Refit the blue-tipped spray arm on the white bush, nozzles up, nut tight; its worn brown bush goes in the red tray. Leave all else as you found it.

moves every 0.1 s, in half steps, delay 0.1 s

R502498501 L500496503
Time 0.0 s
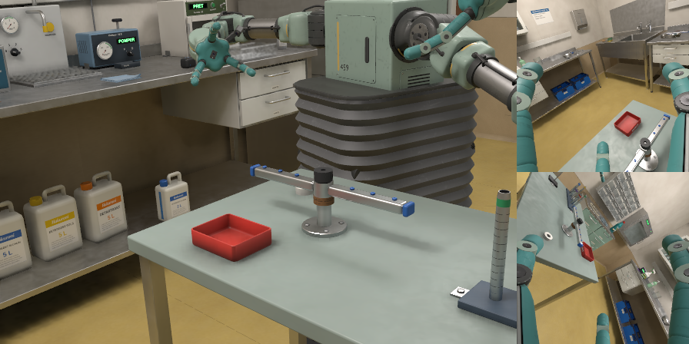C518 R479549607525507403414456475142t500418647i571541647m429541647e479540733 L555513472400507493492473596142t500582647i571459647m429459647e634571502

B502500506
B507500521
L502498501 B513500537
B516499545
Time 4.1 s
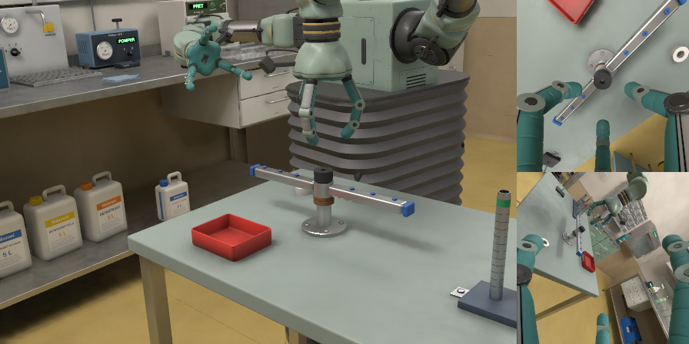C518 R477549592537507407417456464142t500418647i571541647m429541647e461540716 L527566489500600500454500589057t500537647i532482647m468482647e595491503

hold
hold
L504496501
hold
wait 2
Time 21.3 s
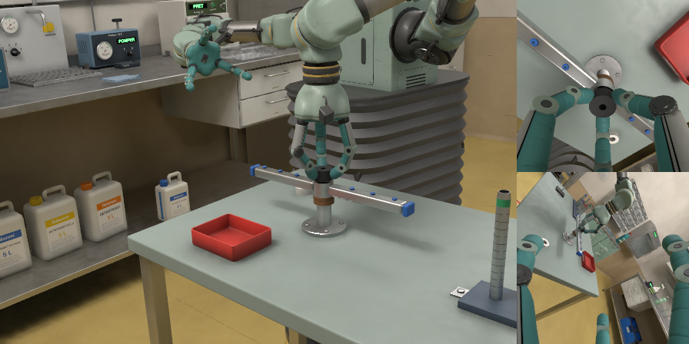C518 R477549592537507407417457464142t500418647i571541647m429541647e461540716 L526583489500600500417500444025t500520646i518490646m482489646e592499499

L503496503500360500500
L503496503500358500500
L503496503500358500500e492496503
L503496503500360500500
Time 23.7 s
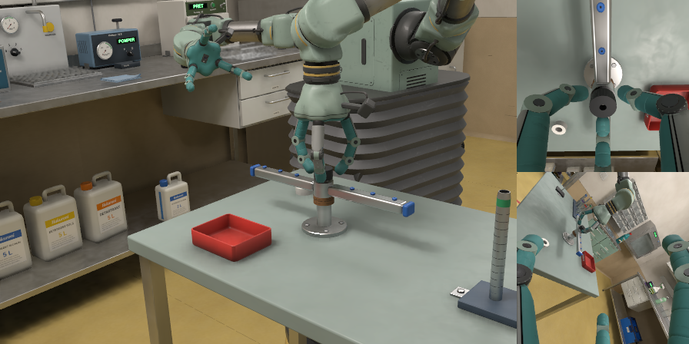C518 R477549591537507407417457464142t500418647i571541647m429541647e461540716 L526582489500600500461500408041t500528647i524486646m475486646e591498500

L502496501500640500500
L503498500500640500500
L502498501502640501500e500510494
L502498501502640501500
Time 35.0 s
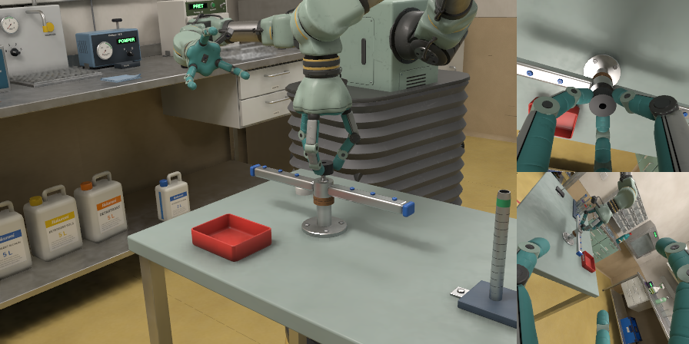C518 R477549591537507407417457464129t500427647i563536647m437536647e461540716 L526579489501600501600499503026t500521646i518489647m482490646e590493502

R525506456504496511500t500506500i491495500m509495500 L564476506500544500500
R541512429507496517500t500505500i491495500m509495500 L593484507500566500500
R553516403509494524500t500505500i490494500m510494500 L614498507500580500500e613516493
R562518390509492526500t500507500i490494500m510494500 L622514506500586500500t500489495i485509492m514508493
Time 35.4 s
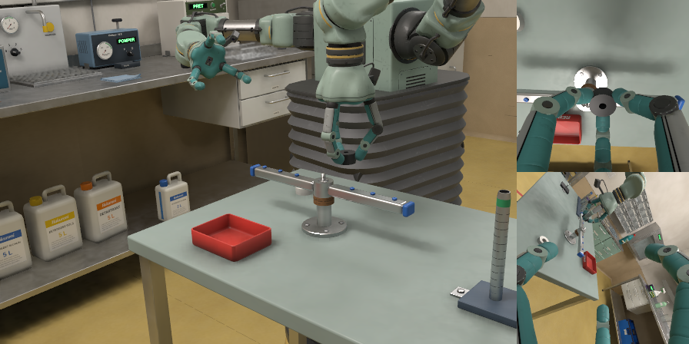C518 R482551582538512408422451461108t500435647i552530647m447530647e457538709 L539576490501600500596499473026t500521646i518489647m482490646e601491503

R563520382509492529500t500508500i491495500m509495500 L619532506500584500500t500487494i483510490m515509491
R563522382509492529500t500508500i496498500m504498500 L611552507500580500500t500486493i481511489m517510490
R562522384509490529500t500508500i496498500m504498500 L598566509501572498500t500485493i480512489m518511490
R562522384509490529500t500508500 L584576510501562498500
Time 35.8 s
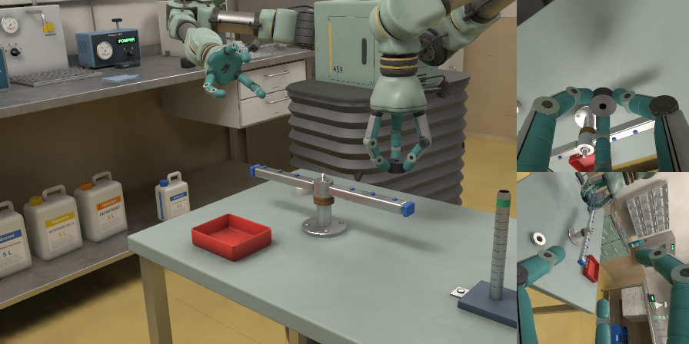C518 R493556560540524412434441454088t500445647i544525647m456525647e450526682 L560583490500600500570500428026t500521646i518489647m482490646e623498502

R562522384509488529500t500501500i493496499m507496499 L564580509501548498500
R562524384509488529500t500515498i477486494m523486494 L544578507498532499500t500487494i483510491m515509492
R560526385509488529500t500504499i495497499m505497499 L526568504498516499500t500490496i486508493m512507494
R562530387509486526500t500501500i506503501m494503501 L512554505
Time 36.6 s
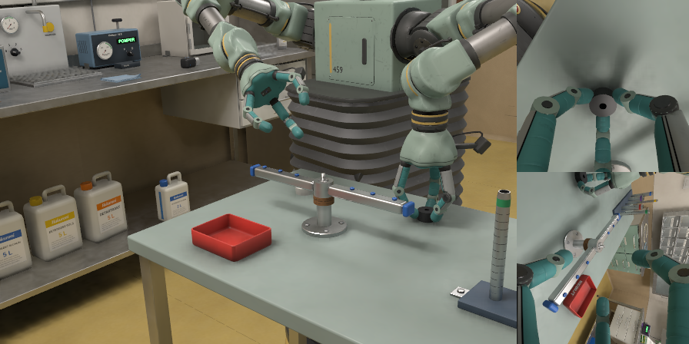C518 R515568517542549423467430437079t500452647i541523647m459523647e467508625 L572605491501600500546500411026t500521646i518489647m482490646e633513499

R548526415506486521500 Lt500494498i493504497m506504497
R534518437504490514500 Lt500499500i499500500m501500500
R522510463503494508500 Lt500502500i501499500m499499500
Lt500503500i502499500m498499500
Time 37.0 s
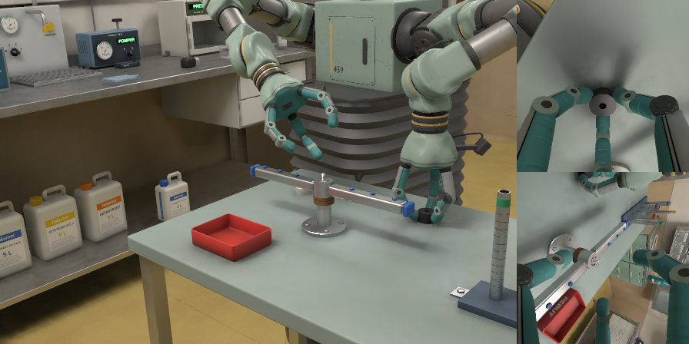C518 R523574502541557429480429432080t500452647i541524647m459524647e482508606 L572605491501600500546500411028t500522647i519488647m481489646e633513499

Lt500504500i503499500m497498500
Lt500507500i508496500m493496500
R500496503 Lt500507499i508496499m493496500
Lt500505499i506497499
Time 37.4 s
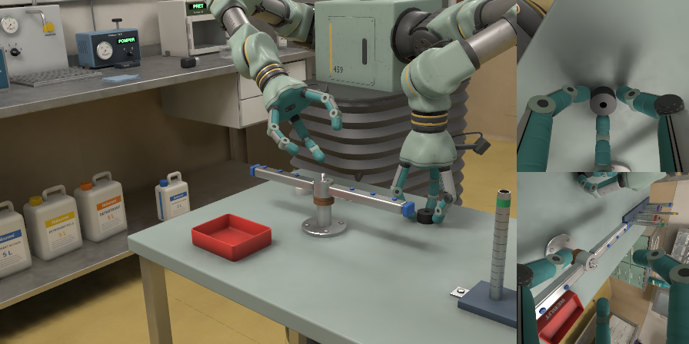C518 R524574501541558429482429432080t500452647i541524647m459524647e484508604 L571605491501600500546500411039t500528647i524486647m477487646e633513499

Lt500503500
R502502501t500502500i497499500m503498500 L502492501t500506500i505497500m494497500
R504508498t500508499i490495499m509495499 L500484503
R508522491t500503500i496498500m504498500 L500468503
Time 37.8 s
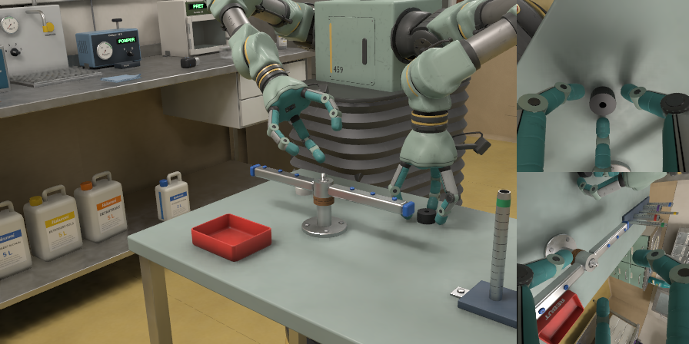C518 R524574500541558429482429432078t500453647i540523647m460523647e485509604 L571605491501600500546500411052t500534646i529483646m471483646e633513499

R514536481497502500500t500499500i501500500m499501500 L502452504
R517546475t500497500 L503438503
R518550473t500498500 L502434501
R515546476500502500500 L500440503
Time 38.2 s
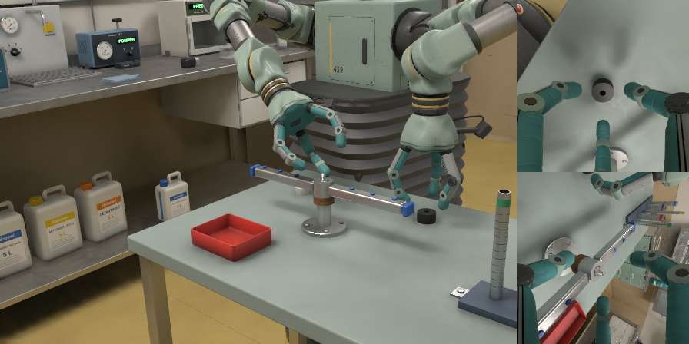C518 R526581496541557429481429432074t500454646i539522647m461523647e486514600 L572597491501600500546500411057t500537646i532482647m468482646e635509500

R514538481i501501500 L500454503
R510526485t500505500i496498500m504497500 L502470504
R507518492
R504508495t500505500
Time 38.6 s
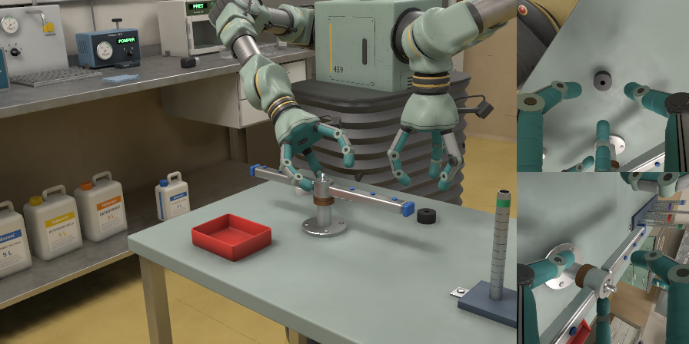C518 R529588492540557428481429432072t500456646i538522647m462522647e489521596 L571589491501600500546500411058t500537646i532482647m468482646e636505503

R502502501t500505500i496498500m504498500
Rt500505500i496498500m504498500
Rt500505500i496498500m504498500
R500496503t500505500i496497500m504497500
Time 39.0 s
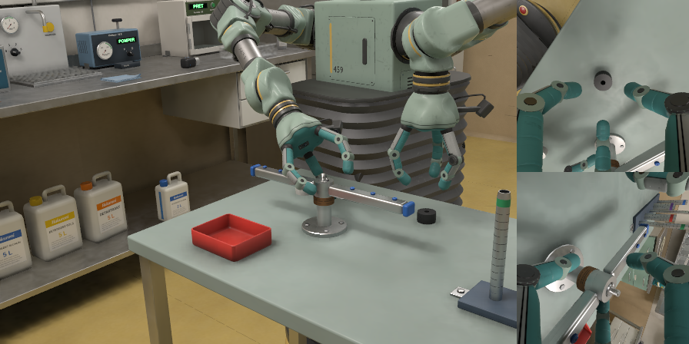C518 R529590492540557428481429432061t500462646i534520647m466520647e490523595 L572589491501600500546500411058t500537646i532482647m468482646e636505503

Rt500505500i496497500m499500500
Rt500505500i496497500m499500500
Rt500505500i495498500
Rt500505500i495498500
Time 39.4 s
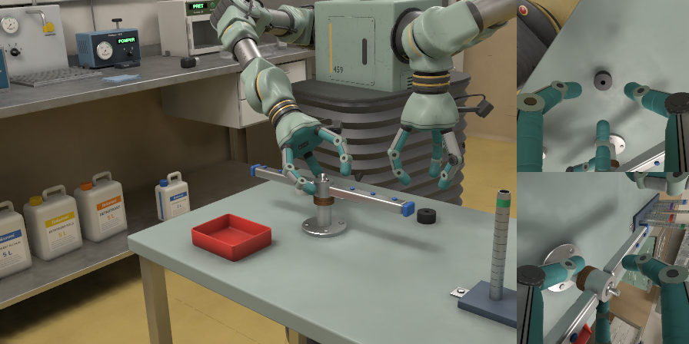C518 R529589492540557428481429432054t500468646i529516647m466519647e490523595 L572589491501600500546500411058t500537646i532482647m468482646e636505503

Rt500505500i495498500
Rt500505500i496497500
Rt500504500i496497500
Rt500504500i496497500
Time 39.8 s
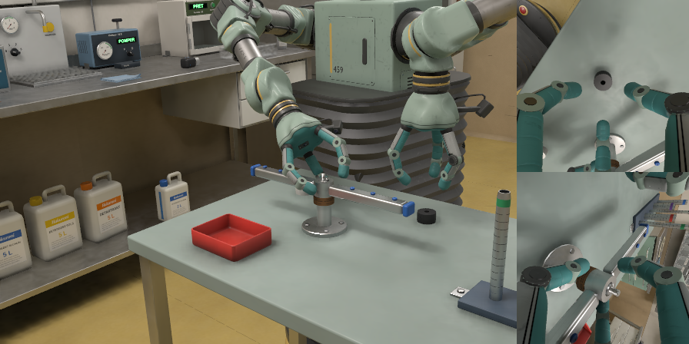C518 R529589492540557428481429432046t500474646i524514647m466519647e490523595 L572589491501600500546500411058t500537646i532482647m468482646e636505503

Rt500504500i495498500
Rt500504500i495498500
Rt500504500i495498500
Rt500504500i496497500
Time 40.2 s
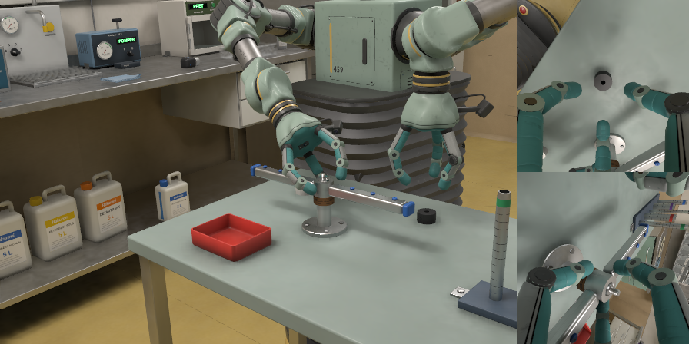C518 R529589492540557428481429432039t500479646i519511647m466519647e490523595 L572589491501600500546500411058t500537646i532482647m468482646e636505503

Rt500504500i496497500
Rt500504500i496497500
Rt500504500i495497500
Rt500504500i495497500
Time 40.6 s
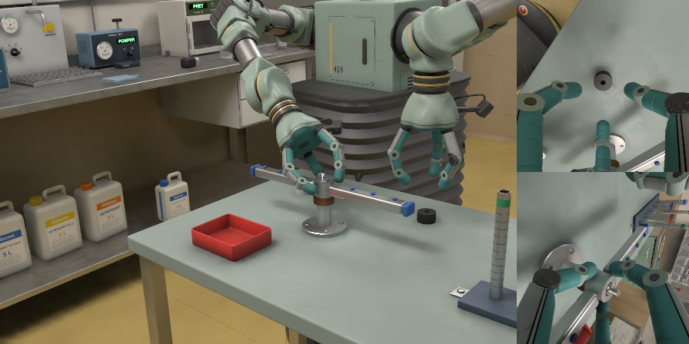C518 R529589492540557428481429432032t500484646i514508647m466519647e490523595 L572589491501600500546500411058t500537646i532482647m468482646e636505503

Rt500505500i495497500
Rt500499500i495497500
Rt500504498i494497496m508496498
Rt500512493i484492489m520489493
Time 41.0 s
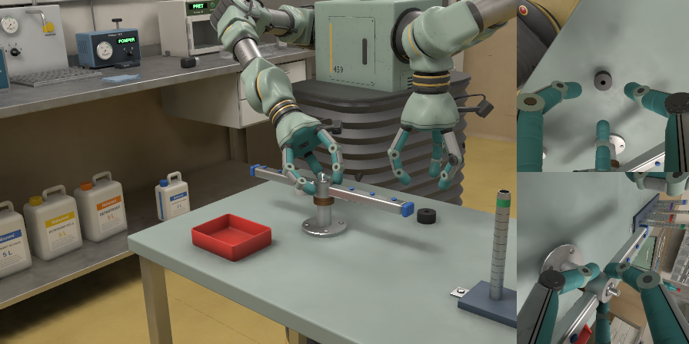C518 R529589492540557428481429432028t500486647i510505648m465520647e490523595 L572589491501600500546500411058t500537646i532482647m468482646e636505503

Rt500520488i475487480m529484488
Rt500520488i474487480m531482486
Rt500513492i483495489m526484489 L500496503
Rt500512493i484496490
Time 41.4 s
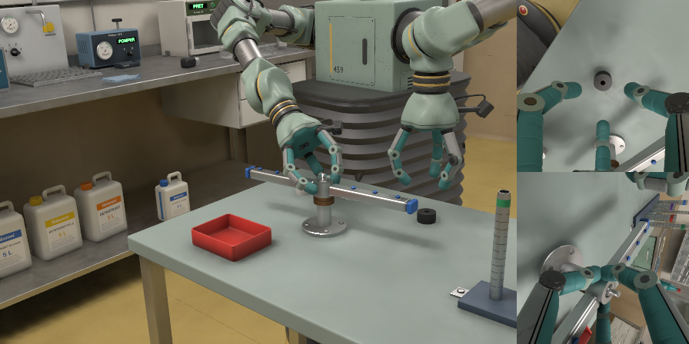C518 R529590491540557429481429432019t500491644i506500643m467520646e490523595 L572589491501600500546500411058t500537646i532482647m468482646e636505503

hold
Ri483497490m526483489
hold
L499496504
Rt500514492i481497489m527482488
Rt500516490i479496486m530480485
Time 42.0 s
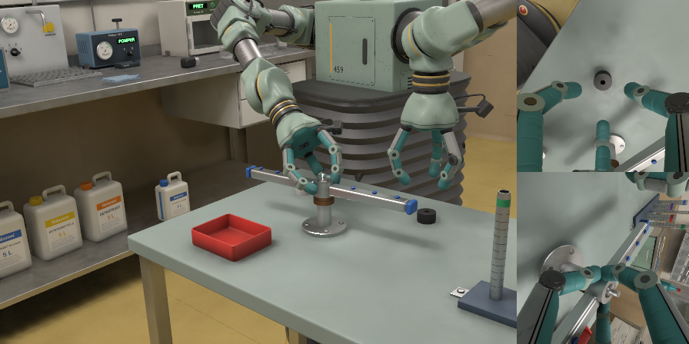C518 R529590491540557428481429432020t500491644i506501643m467519646e490523595 L571589491501600500546500411058t500537646i532482647m468482646e636505503

Rt500518489i476494484m533478483
Rt500519488i475494482m535478481
hold
Ri475494483
R499496504
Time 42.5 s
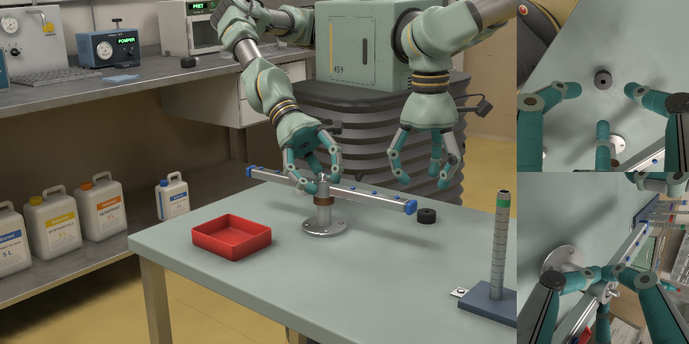C518 R529590491540557428481429432019t500491644i506501643m467519646e490523595 L571589491501600500546500411058t500537646i532482647m468482646e636504503

L503496503
Ri475495483m535477481 L504496501
L508496499e510512498
L511494499499496502500
Ri475496484m534478482 L517492499499494502500
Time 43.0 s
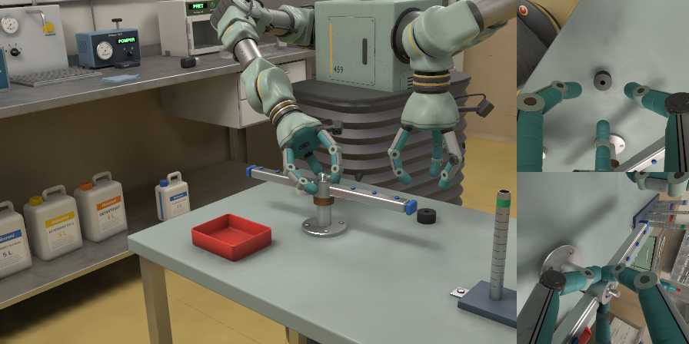C518 R529590491540557428481429432019t500492644i506501643m467519646e490523595 L572589491501600500546500411058t500537646i532482647m468482646e636505503

L520492496499494502500
L522492496500494500500e523518504
L525492496500492500500e526524504
L525494498502492501500e530530505
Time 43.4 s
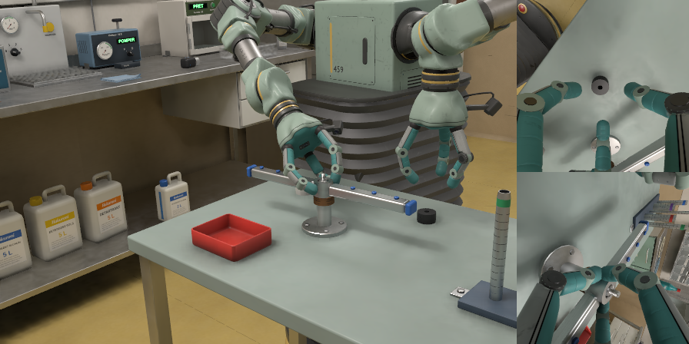C518 R529590492540557428481429432019t500492644i506501643m467519646e490523595 L575588490500600500549500413058t500537646i532482647m468482646e641507504

Ri475497484m534477481 L527496497502490501500e530530505
L524498500502490501500e529536504
L523498501502492501500e529538504
Rt499517489i475498485 L520500504503494503500e524542503
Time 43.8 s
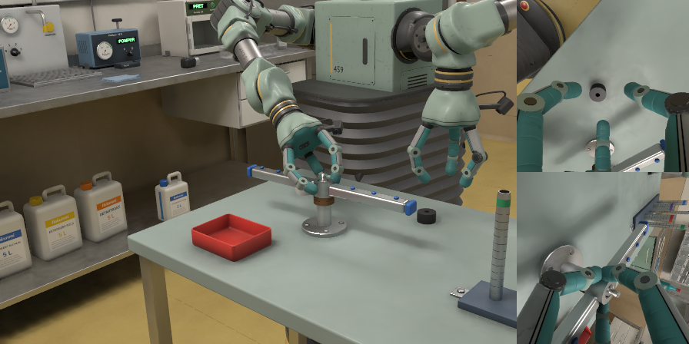C518 R529590492540557428481429432019t500492644i506501643m466518646e490523595 L580588489499600501554502416058t500537646i532482647m468482646e647513505

Rt500519487i475487478m535481483 L516502506503494503500e521548500
L510504506506494502500e518554497
L505504510506496502500e512554495
Ri475489479 L499504510506496502500e507556492
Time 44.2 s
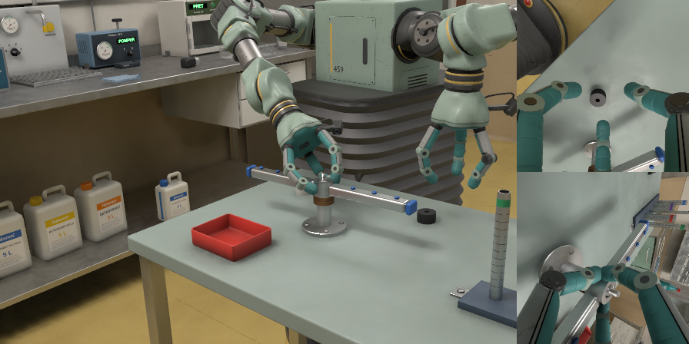C518 R529590492540557428481429432019t500492644i506500643m467519646e490523595 L582589489497600503558505418058t500537646i532482647m468482646e652520506

Rm533479483 L492504512504498501500e499556489
L485504514504500501500e492558485
L481500515504502501500e486554482
L477496514503504503500e482548481
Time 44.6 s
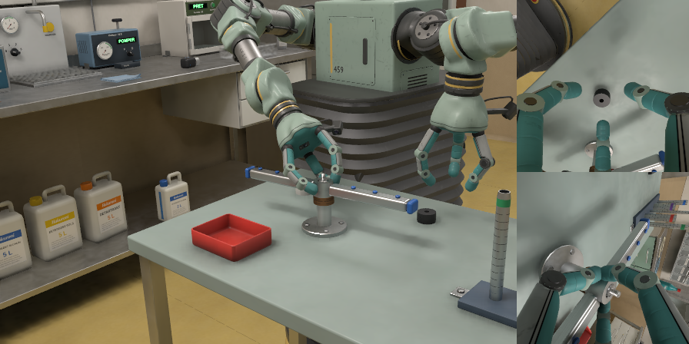C518 R529590491540557428481429432019t500492644i506500643m467520646e490523595 L581590491495600507559508420058t500537646i532482647m468482646e652530505

L473494513503506503500
L468492515502506501500
Rm533478483 L467488514500508500500e463536476
Re504502498 L465482512498508499500e459526477
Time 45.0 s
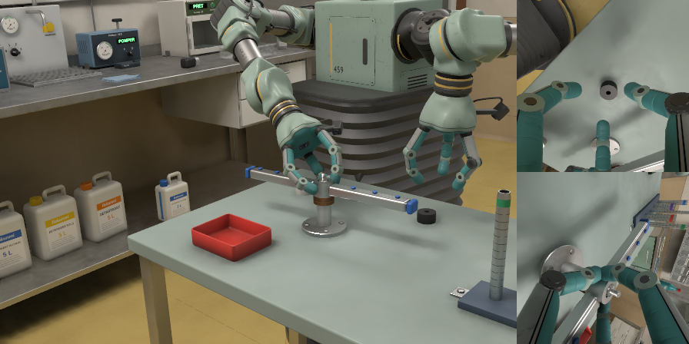C518 R529590491540557428481429432019t500492644i506500643m467520646e490523595 L576590493494599509556511418058t500537646i532482647m468482646e648537502

L465478512498508499500e457516476
Re504504498 L464476511497508497500e456508477
L465472509495508496500e456504477
L469472508494506498500e459500480
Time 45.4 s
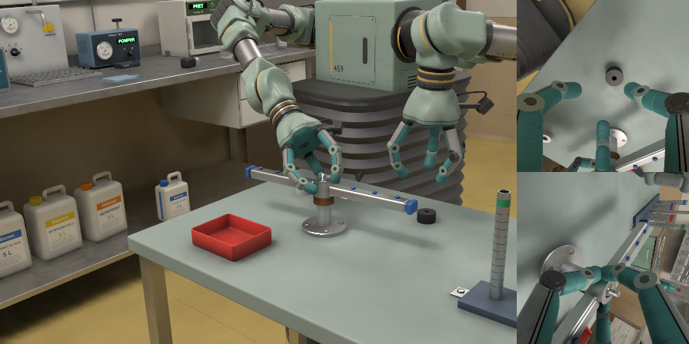C518 R529590491540557428481429432019t500492644i506500643m467519646e490523595 L570587495495600509552510415058t500537646i532482647m468482646e641541498

L472470508494506498500e461496481
L476472509494506498500e465492482
L478470507494506498500e467490487
Re504504495 L481472507494504498500e471488491
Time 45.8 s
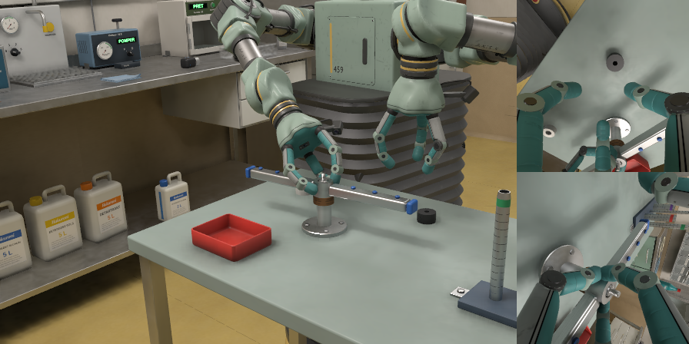C518 R529590491540557428481429432019t500492644i506500643m467519646e490523595 L565582496498600505549506413058t500537646i532482647m468482646e634540495

Rm532477483 L485476505494504498500e475490492
L488478505494502498500e481490494
L490480505496502499500e486492495
L493484505496502499500e487492497
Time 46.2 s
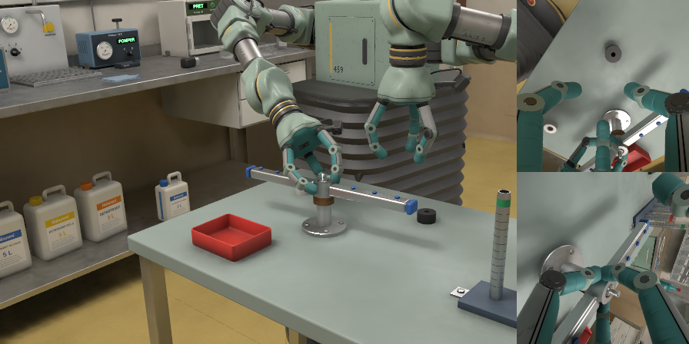C518 R529590491540557428481429432019t500492644i506500643m467519646e490523595 L562578496499600502546502411058t500537646i532482647m468482646e629538493

L495490503e491494498
hold
hold
hold
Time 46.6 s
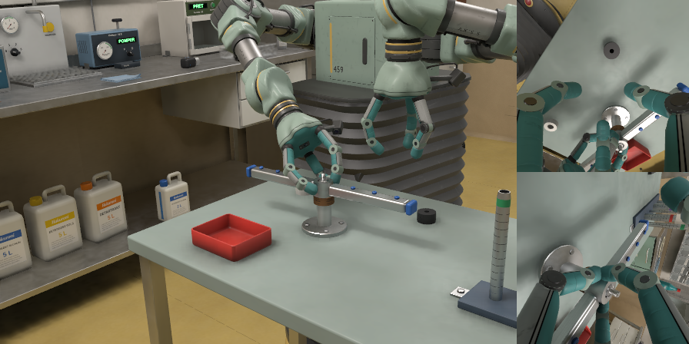C518 R529590491540557428481429432019t500492644i506500643m467518646e490523595 L561576496500600500546500411058t500537646i532482647m468482646e628537493

R499490504
R499482504
R499468504
R498454506
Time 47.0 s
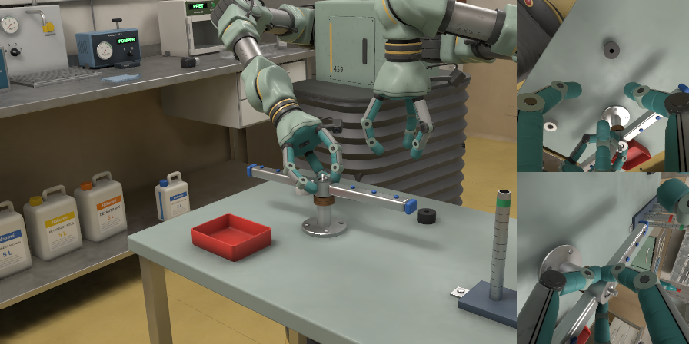C518 R529589491540557429481429432019t500491644i505500643m466517646e490522595 L561576496500600500546500411058t500537646i532482647m468482646e628537493

R498436506m535482483
R495426509500502500500
R481424515500508500500
R463434524502516501500
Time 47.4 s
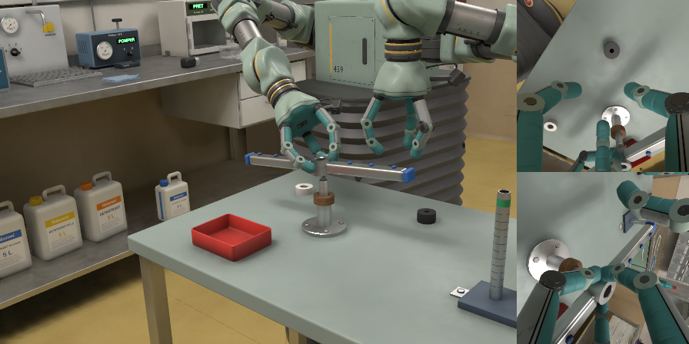C518 R528578492540557428480429432019t500491644i505500643m466518646e491515596 L561576496500600500546500411058t500537646i532482647m468482646e628537493

R435452538504528501500
R412472548506536502500
R395486557506544502500
R389492560506546502500 L499496504i499501500m501500500
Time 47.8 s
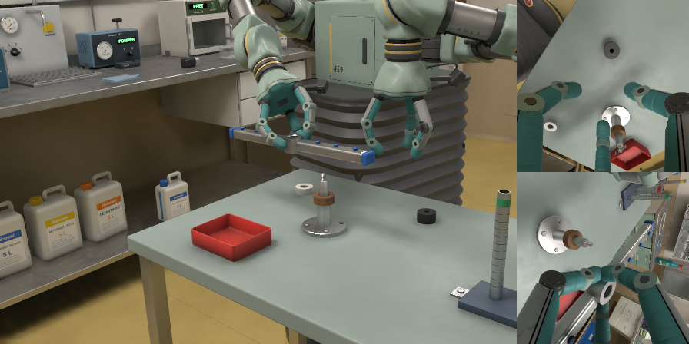C518 R515571498526560424469431435019t500492644i505500643m467518646e490501603 L561576496500600500546500411058t500537646i532482647m468482646e628537493

R386494560504548501500e488458540 L489494501t500497500i495503499m505503499
R385494561502548501500e477472541 L473490498t500501500i499500500m501500500
R384496563502548501500e465486543 L447488491t500496500i494503499m506503499
R382496562499550502500e456496547 L422484485t500501501i502499501m498499501
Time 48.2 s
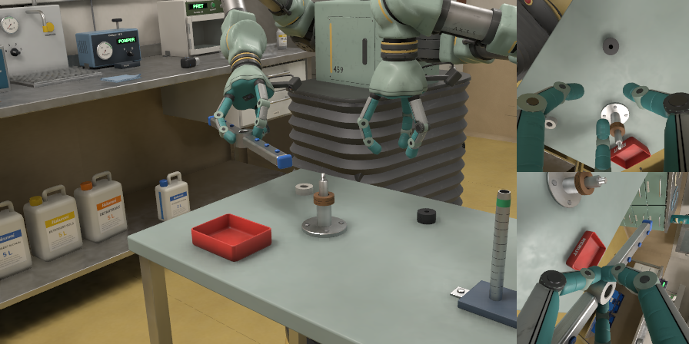C518 R494570509502561421451432446019t500492644i505500643m467518646e488493611 L558576495500600500546500411053t500536646i529483646m471483646e626537492

R386496560497548500500e445512548 L401484482
R388496558496548502500e435530550 L391488479
R392496557495546503500e430544553 L392494480i502499500
R403496553495542503500e430558550 L404498482
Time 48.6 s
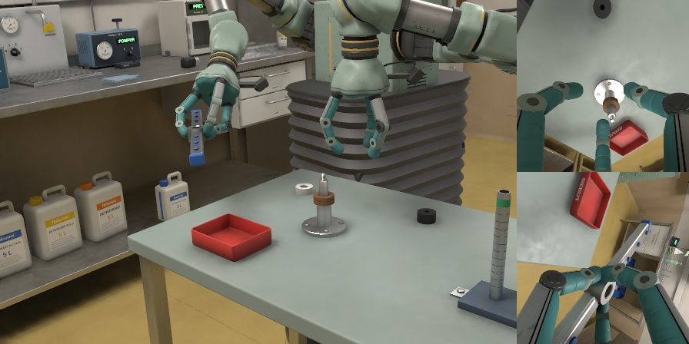C518 R472570519478560423437431464019t500492644i505500643m467518646e477494621 L540574492500600501546500411055t500536647i530482647m469482647e609535489

R425496543493532502500e443554541 L427500486
R448494532496522502500e459544528 L451498492
R474496517497512500500 L477498496
hold
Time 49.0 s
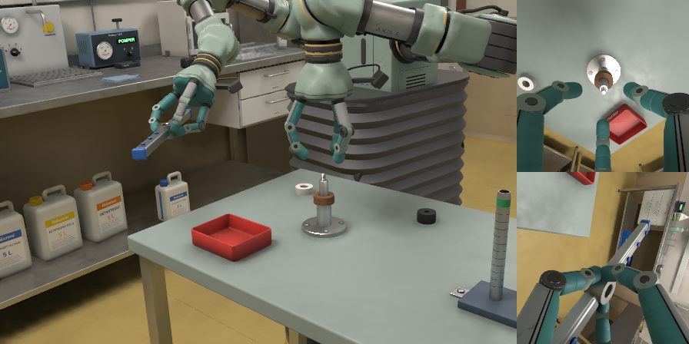C518 R458570526463557427432429479019t500492644i505500643m467518646e466502630 L527574489500600500546500411056t500536647i531482647m469482647e595534489

R500494503
hold
hold
hold
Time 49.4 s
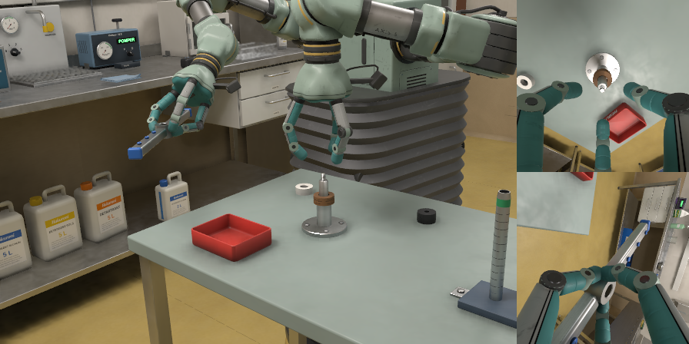C518 R458570527462557427432429480019t500492644i505500643m467518646e465504631 L526574489500600500546500411056t500536647i531482647m469482647e594534489

hold
R502496504
R502494507
hold
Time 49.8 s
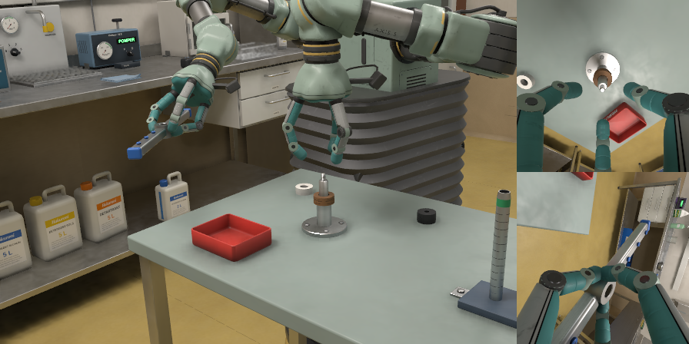C518 R458570527462557427432429480019t500492644i505500643m467518646e465504631 L526574489500600500546500411056t500536647i531482647m469482647e594534489

hold
hold
L500506503t500499500i499500500m501500500
L500516503t500498500i499501500
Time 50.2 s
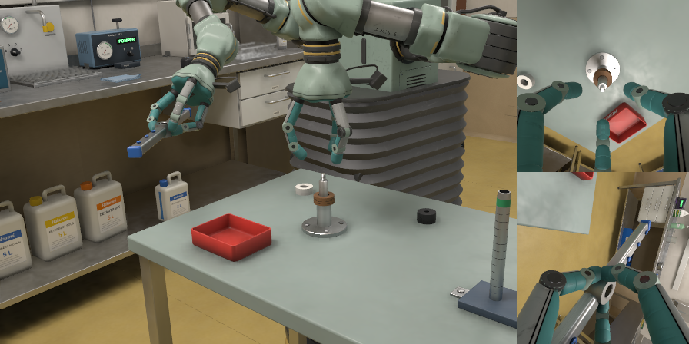C518 R458570527462557427432429480019t500492644i505500643m467518646e465504631 L526574489500600500546500411056t500536647i531482647m469482647e594534489

L500534503
L500548503
L500560503
L500562503
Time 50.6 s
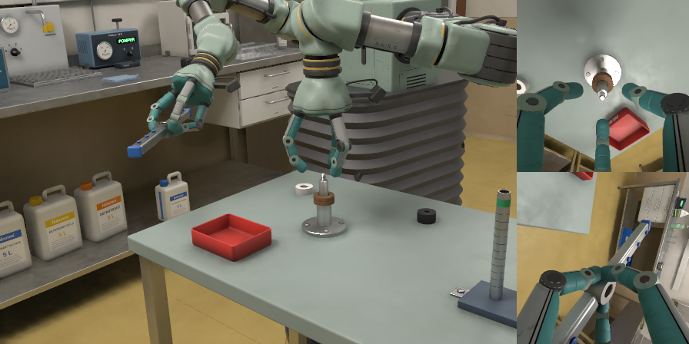C518 R458570527462557427432429480019t500492644i505500643m467518646e465503631 L526581489500600500546500411054t500534647i530483647m470482647e595537489

L500556503
L502544504
L502530504
L502518504
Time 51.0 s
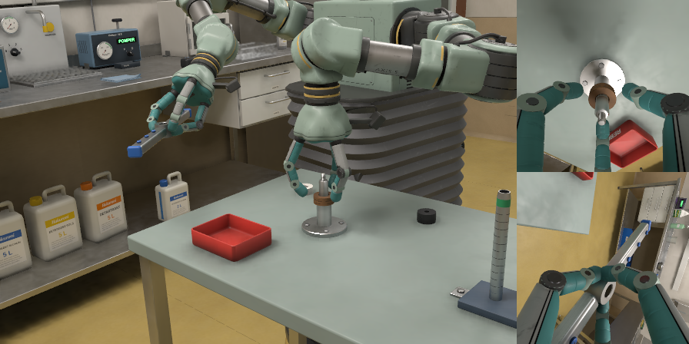C518 R458570527462557427432429480019t500492644i505500643m467518646e465503631 L526592489500600500546500411053t500534647i530483647m470482647e596544489

L500508503
hold
hold
Lt500495500i496502500m504503500
Lt500494500i495502500
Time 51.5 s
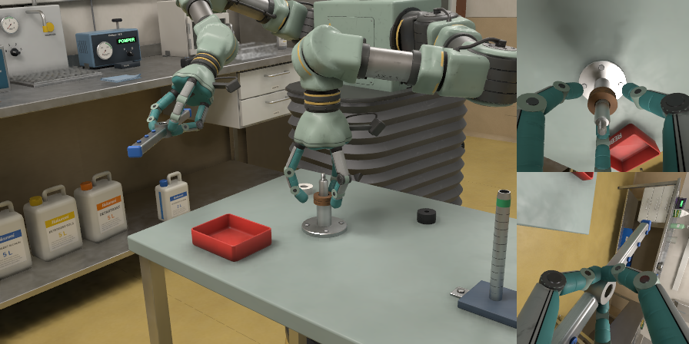C518 R458570527462557427432429480019t500492644i505500643m467518646e465503631 L526594489500600500546500411053t500534647i530483647m470482647e596545489

Lt500494500i495503500m505503500
Lt500494500i495503500m505503500
Lt500494500i495503500m505503500
Lt500494500i495503500m505503500
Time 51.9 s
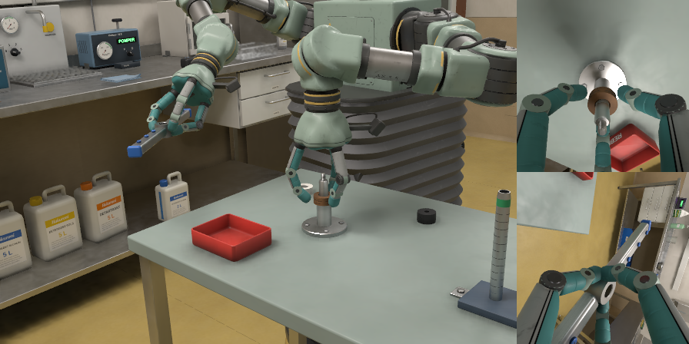C518 R458570527462557427432429480019t500492644i505500643m467518646e465504631 L526594489500600500546500411041t500527647i525485647m475485647e596545489

Lt500494500i495503500m505503500
Lt500496500i495503500m505503500
Lt500496498i496502498m504502498
Lt500491496i490506495m510506495
Lt500486493i483510491m517510491
